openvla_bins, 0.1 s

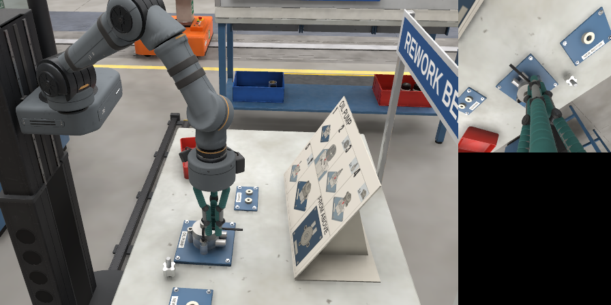R -35 175 1069, 1 86 52, -7 52 -85, 10. Camera 794, -1 -85 -52

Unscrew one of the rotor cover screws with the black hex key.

128 128 128 128 127 127 0
